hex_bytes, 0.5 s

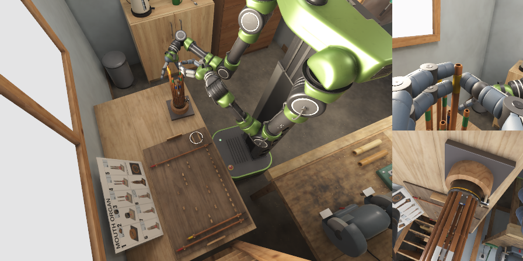R -154 975 872, 1 73 -68, 82 39 43, 126, tips 0 -75 146, 12 74 147, -12 74 147. L -69 731 730, -89 3 46, 46 1 89, 4, tips 0 10 145, 12 -11 146, -12 -11 147. Base. Camera 1911, 0 90 45, 100 0 0

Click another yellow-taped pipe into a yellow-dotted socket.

8008008008008008000008008008008008008008008008007D17FE804800800800FFF800800800800800800800800800800800800
